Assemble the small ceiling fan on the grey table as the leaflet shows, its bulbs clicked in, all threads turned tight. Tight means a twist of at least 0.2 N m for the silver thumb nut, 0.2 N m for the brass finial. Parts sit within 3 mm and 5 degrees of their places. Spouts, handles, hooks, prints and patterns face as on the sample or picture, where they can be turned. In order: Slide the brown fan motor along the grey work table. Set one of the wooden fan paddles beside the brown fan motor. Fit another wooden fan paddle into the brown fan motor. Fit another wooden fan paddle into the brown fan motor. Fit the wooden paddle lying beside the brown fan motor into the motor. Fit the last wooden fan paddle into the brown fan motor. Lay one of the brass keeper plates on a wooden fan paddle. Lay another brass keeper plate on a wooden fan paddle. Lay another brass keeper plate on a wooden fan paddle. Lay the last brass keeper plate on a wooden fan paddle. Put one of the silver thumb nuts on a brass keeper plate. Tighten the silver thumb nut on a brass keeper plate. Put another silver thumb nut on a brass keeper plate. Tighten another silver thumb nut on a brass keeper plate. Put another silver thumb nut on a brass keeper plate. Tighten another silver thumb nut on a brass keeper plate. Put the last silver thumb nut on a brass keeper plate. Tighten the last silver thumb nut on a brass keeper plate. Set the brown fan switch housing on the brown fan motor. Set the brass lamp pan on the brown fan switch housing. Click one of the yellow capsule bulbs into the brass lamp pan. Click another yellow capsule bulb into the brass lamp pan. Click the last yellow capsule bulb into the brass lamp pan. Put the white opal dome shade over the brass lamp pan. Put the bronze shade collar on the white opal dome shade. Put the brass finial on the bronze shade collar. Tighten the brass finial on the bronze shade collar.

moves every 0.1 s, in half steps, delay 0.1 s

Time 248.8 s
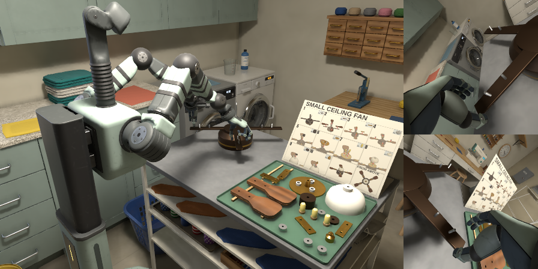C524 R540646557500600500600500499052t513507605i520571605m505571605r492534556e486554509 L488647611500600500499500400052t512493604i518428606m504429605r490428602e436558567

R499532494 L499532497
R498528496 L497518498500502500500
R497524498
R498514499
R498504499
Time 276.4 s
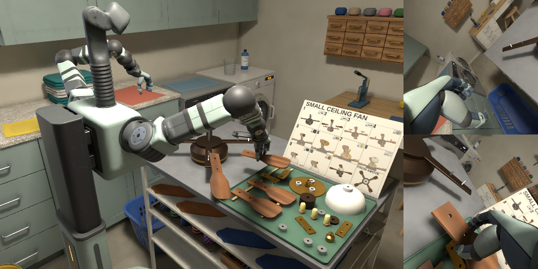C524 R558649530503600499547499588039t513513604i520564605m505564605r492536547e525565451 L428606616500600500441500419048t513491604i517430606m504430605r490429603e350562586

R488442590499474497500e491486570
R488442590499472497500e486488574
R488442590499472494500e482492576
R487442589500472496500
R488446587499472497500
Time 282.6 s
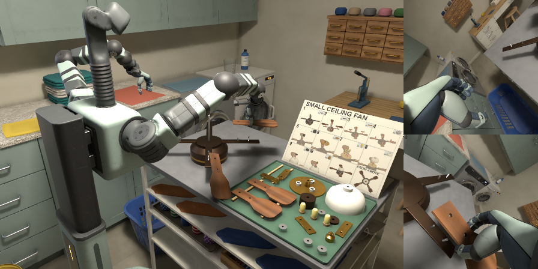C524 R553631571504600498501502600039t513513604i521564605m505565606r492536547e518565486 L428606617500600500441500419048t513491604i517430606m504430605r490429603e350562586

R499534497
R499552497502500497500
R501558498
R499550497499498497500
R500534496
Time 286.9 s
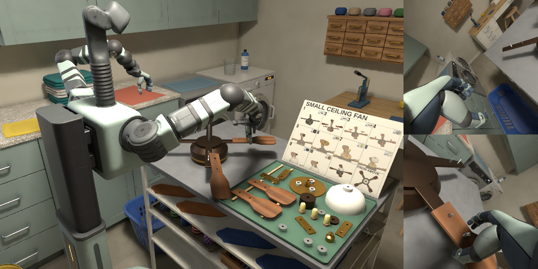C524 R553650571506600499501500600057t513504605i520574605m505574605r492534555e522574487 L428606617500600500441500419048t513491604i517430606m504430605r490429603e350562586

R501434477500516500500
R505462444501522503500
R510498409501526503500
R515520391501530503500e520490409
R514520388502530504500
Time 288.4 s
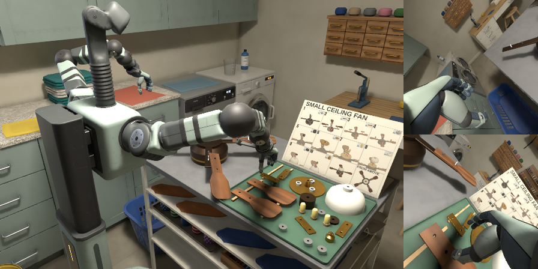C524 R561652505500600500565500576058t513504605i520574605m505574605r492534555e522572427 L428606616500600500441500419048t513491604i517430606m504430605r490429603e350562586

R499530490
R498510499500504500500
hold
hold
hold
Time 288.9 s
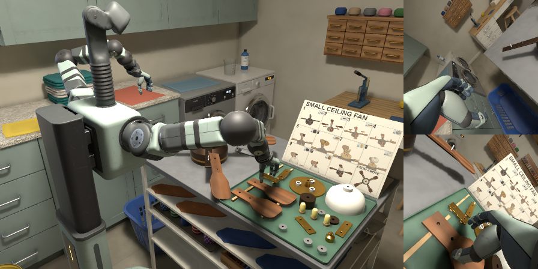C524 R561658501500600500571500570058t513504605i520574605m505574605r492534555e522575426 L428606617500600500441500419048t513491604i517430606m504430605r490429603e350562586

hold
hold
R499498502
hold
hold
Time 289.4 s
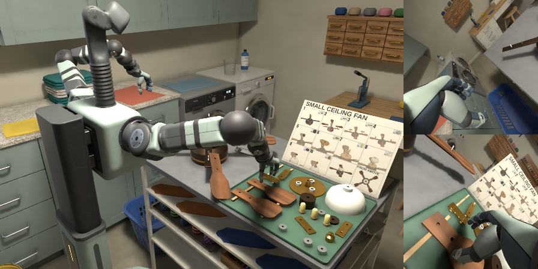C524 R561658501500600500571500570058t513504605i520574605m505574605r492534555e522575426 L428606616500600500441500419048t513491604i517430606m504430605r490429603e350562586

hold
R498518499
R500538500
R500548500
R500546500
R500538500
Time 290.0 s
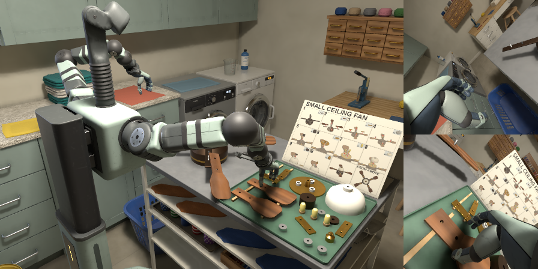C524 R561664502500600500571500570058t513504605i520574605m505574605r492534555e524577428 L428606616500600500441500419048t513491604i517430606m504430605r490429603e350562586

R498528499
hold
R498502499
hold
Rt500503500i500497500m500496500
Rt500505500i500495500m500495500
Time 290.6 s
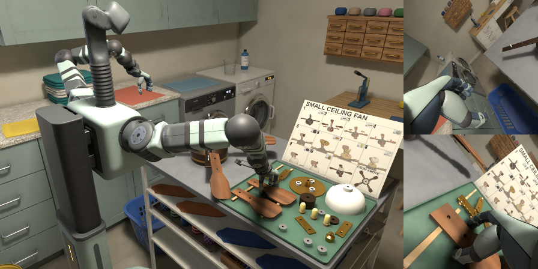C524 R561671502500600501571500570058t513504605i520574605m505574605r492534555e526579431 L428606616500600500441500419048t513491604i517430606m504430605r490429603e350562586

Rm500495500
Rt499504500i500495500m500495500
Rt499504500i500495500m500495500
Rt500504500i500495500m500495500
Rt500504500i500495500m500495500
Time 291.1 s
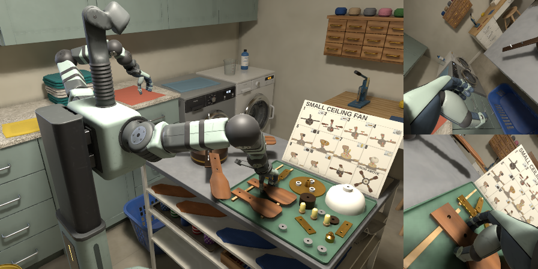C524 R561671502500600500571500570045t513510605i520568605m505567605r492534555e526579431 L428606616500600500441500419048t513491604i517430606m504430605r490429603e350562586

Rt500499500i500495500m500495500
Rt500504500i500498500m500499500
Rt501513498i499496499m500496499r500500498
Rt502523496i499493499m500493498
Rt502523495i499491498m500491497r500500497
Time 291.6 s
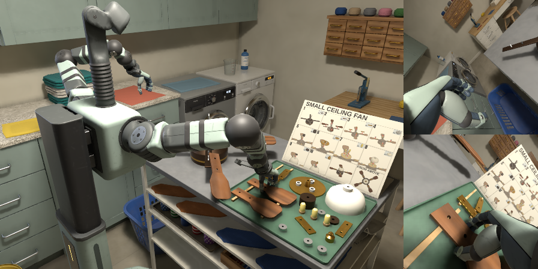C524 R561671502500600500571500570041t513511605i520564605m505564605r492534555e526579431 L428606616500600500441500419048t513491604i517430606m504430605r490429603e350562586

Rt501523495i499488498m500488497
Ri499487498r500500498
Rr500500498
Ri499488498r500500498
hold
R498494499r500500498
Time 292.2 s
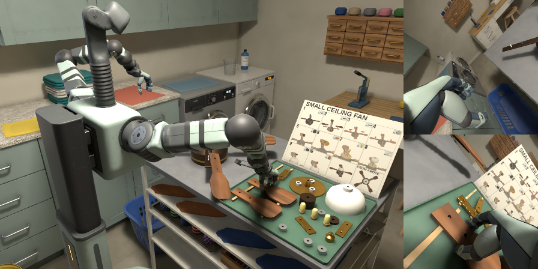C524 R561671502500600501571500570039t513513605i520564605m505564605r492534551e526579431 L428606616500600500441500419048t513491604i517430606m504430605r490429603e350562586

R498482499500498500500
R498470499498488499500
R497464498498474499500r500501498e489498476
R498462499501466498500
R498460499501462498500
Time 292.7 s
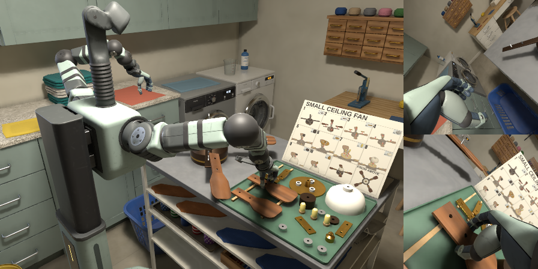C524 R561666502500600500565500576039t512513605i520564605m505564605r492534548e524578428 L428606616500600500441500419048t513491604i517430606m504430605r490429603e350562586

R500460500498462499500
R502460501498462499500r500501500
R503460502499462497500
R505460503499462497500
R508460503501462498500
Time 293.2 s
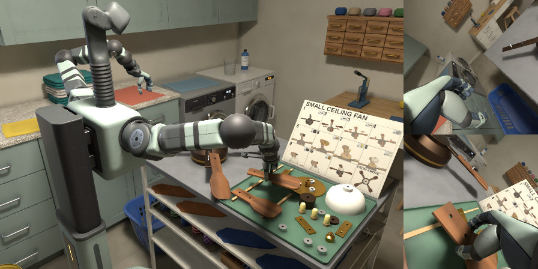C524 R562656502502600500535499594039t512513605i520564605m505564605r492536547e522576424 L428606616500600500441500419048t513491604i517430606m504430605r490429603e350562586

R508462503500462500500
R508462503498462499500
R510462504499462497500
R510462504501462498500
R510462504501462498500
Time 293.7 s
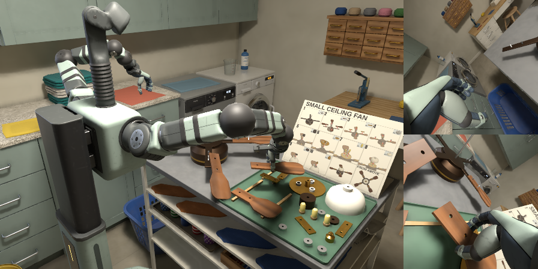C524 R565646503503600500501499600039t512513605i520564605m505564605r492536547e522571430 L428606616500600500441500419048t513491604i517430606m504430605r490429603e350562586

R510462504501462498500
R508462503501462498500
R508462503501462498500
R509462501501462498500
R509464501501464498500
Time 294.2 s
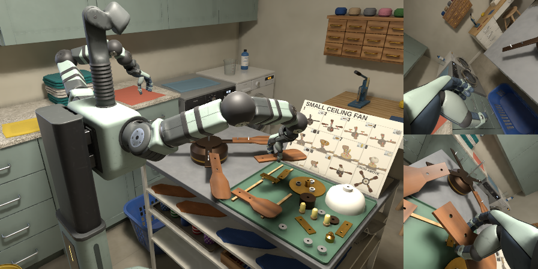C524 R568637505504600503466499594039t512513605i520564605m505564605r492536547e523566439 L428606616500600500441500419048t513491604i517430606m504430605r490429603e350562586

R510462504501462498500
R510462504501462498500
R510462504501462498500
R508462503501462498500
R508462503501462498500
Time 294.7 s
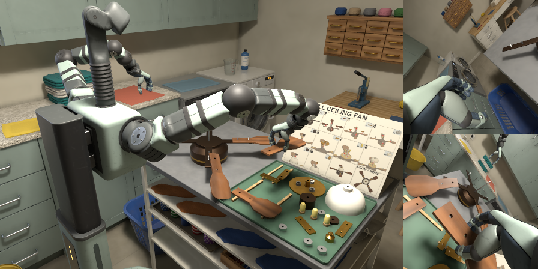C524 R571627506504600505436498577039t512513605i520564605m505564606r492536547e525565450 L428606616500600500441500419048t513491604i517430606m504430605r490429603e350562586

R508462503501464498500
R508464503501464498500
R506474502500472500500t503523495m499488496
R502486501500486500500
hold
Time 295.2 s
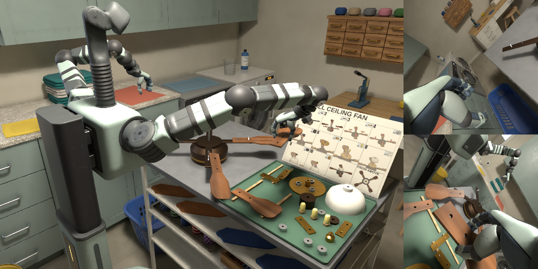C524 R574619507502600507415498553039t512513605i520564605m505564605r492536547e527569462 L428606616500600500441500419048t513491604i517430606m504430605r490429603e350562586

hold
hold
hold
R497500498
hold
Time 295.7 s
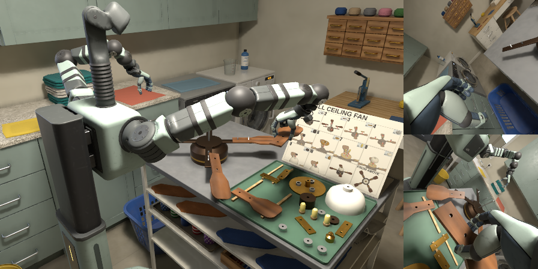C524 R574618507502600507415498552039t514513605i520564605m505564605r492536547e527570463 L428606616500600500441500419048t513491604i517430606m504430605r490429603e350562586

R495500497t500523495
hold
R497498498
hold
B500500501
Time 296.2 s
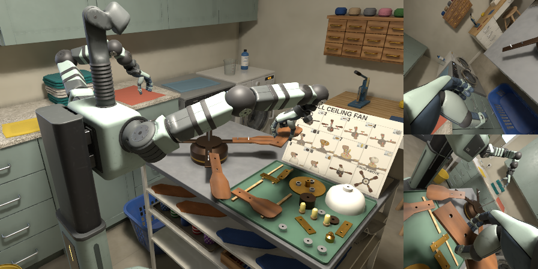C524 R573618507502600507415498552039t513513605i520564605m505564605r492536547e527569462 L428606616500600500441500419048t513491604i517430606m504430605r490429603e350562586

B501504508
B503512520
B505522535
B507531549
B508538561
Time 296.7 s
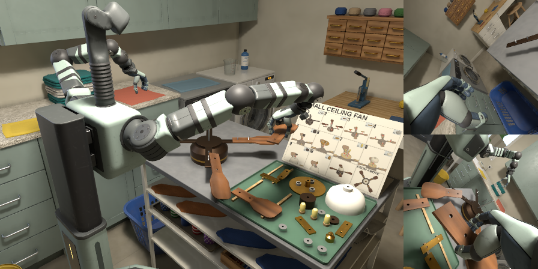C524 R571619518501600508412497548039t513513605i520564605m505564605r492536547e526569473 L420605620500600501446501416048t513491604i517430606m504430605r490429603e342562587

B509542568
B509545573
B509546575
R498498492501500498500 B508545573
B508543569
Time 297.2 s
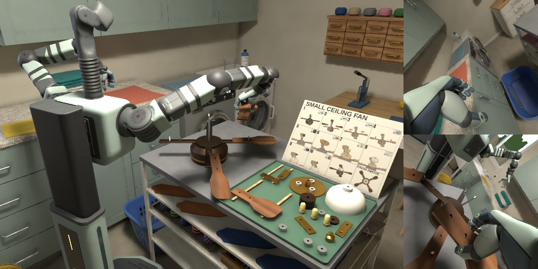C524 R542619576500600507403498524039t513513605i520564605m505564605r492536547e511569519 L371606637500600500468500405048t513491604i517430606m504430605r490429603e305562585

B507537561
B507530550
B505523538
B503514522
hold
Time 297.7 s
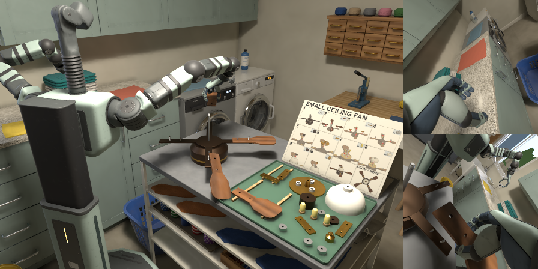C524 R508618617499600508400499503039t513513605i520564605m505564605r492536547e490569555 L328606641501600500488500401048t513491604i517430606m504430605r490429603e275562576

hold
hold
hold
hold
hold
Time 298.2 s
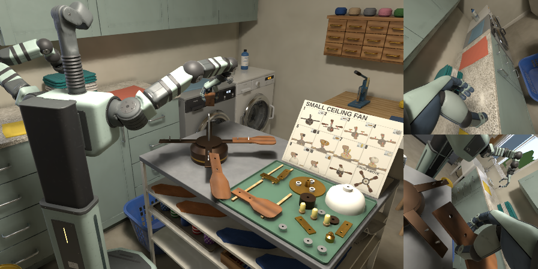C524 R508619618499600508400498502039t513513605i520564605m505564605r492536547e489569556 L327606640500600500490500401048t513491604i517430606m504430605r490429603e273562575

hold
hold
hold
R499522497
R497544501
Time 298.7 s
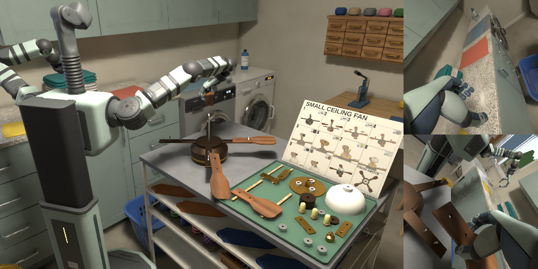C524 R507618618499600508400499502039t513513605i520564605m505564605r492536547e489569557 L326606641500600500490500401048t513491604i517430606m504430605r490429603e273562575

R497556501
R497550501500498500500
R498530496
R498510496t500522495i500489498
hold
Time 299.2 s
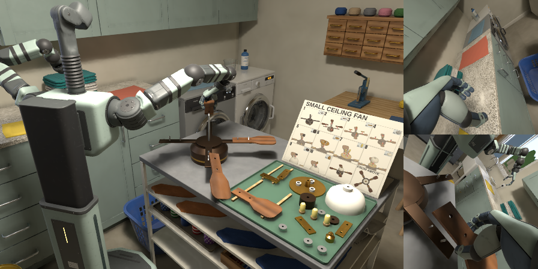C524 R507630619499600507400498501039t513513605i520564605m505564605r492536547e490573557 L326606641500600500490500401048t513491604i517430606m504430605r490429603e273562575

hold
hold
hold
R499516497
R499534497
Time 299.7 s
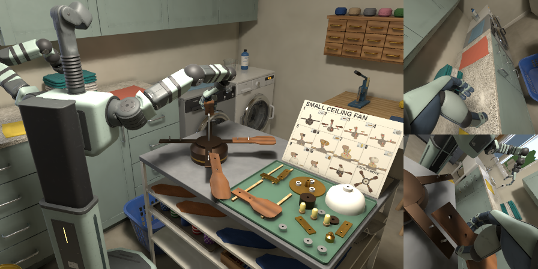C524 R506630619499600508400499501039t511512604i521563605m505564605r492536547e490573557 L326606641500600500490500401048t513491604i517430606m504430605r490429603e273562575

R499550497501502498500
R498556496
R498550496t503523495
R498536496
R498516499
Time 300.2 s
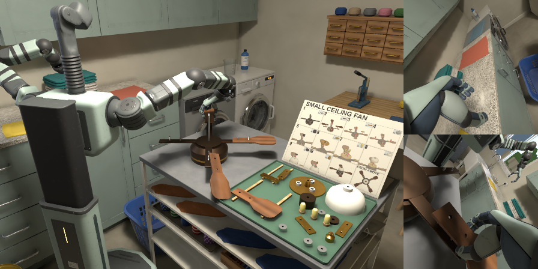C524 R506643619499600508400499502039t511512604i521563605m505564605r492536547e492577558 L326606641500600500490500401048t513491604i517430606m504430605r490429603e273562575

hold
hold
hold
hold
hold
